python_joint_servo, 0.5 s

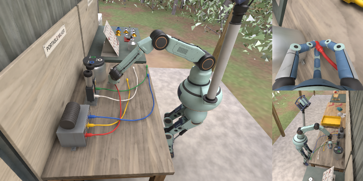R joints -21 56 75 -61 57 -54, 624 62 861, 31 -63 -71, -33 63 -70, 14, tips 0 -14 145, 14 7 146, -14 6 146. Torso joints 288. Base. Camera 291 1057 1607, 10 -77 -63, -98 -20 8
arm.servo_j([-0.365, 0.979, 1.317, -1.063, 0.986, -0.942])
arm.gripper.move(0.014)
arm.move_thumb(0.000, -0.014, 0.145)
arm.move_index(0.014, 0.007, 0.146)
arm.move_middle(-0.014, 0.006, 0.146)
torso.move(0.288)
base.move(0.000, 0.000, 0.000)

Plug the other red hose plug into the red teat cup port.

arm.servo_j([-0.356, 0.851, 1.435, -1.032, 0.863, -1.035])
arm.gripper.move(0.000)
arm.move_thumb(0.000, -0.003, 0.141)
arm.move_index(-0.005, -0.003, 0.135)
arm.move_middle(0.005, -0.003, 0.134)
